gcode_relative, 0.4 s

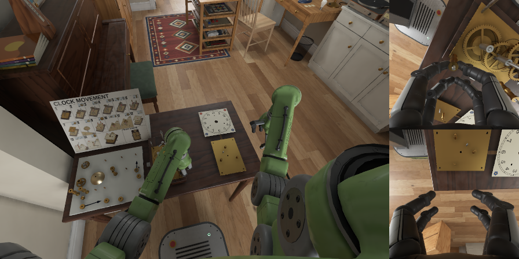R 432 -399 208, 0 0 -100, 100 0 0, 69, tips 18 -43 147, 18 42 147, -18 42 147, -18 -42 146. L 410 -24 99, -1 0 -100, 86 51 -1, 8, tips 19 11 146, 18 -14 146, -18 -4 146, -18 7 146. Base. Camera 103 -17 858, 55 -12 -82, -21 -98 0

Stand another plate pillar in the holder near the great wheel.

T1 G91 G1 X0.0 Y0.0 Z0.0 A0.0 B0.0 C0.0 S69.8
T2 G91 G1 X-0.4 Y0.3 Z-8.5 A0.0 B0.0 C0.0 S0.0
